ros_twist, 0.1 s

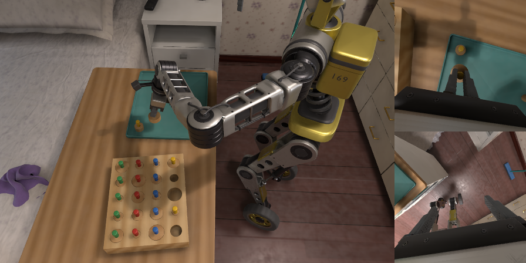R 380 -270 249, 0 0 -100, 0 -100 0, 110. L 482 331 101, 28 14 -95, 45 -89 0, 14. Base. Camera 13 878 923, 28 -53 -80, -89 -46 -1

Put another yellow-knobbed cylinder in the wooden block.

right_twist: {linear: {x: 0.000, y: 0.000, z: 0.000}, angular: {x: 0.00, y: 0.00, z: 0.00}}
right_gripper: {position: 0.110}
left_twist: {linear: {x: -0.143, y: 0.153, z: 0.094}, angular: {x: -0.02, y: 0.02, z: 0.51}}
left_gripper: {position: 0.000}
cmd_vel: {linear: {x: 0.000, y: 0.000}, angular: {z: 0.00}}
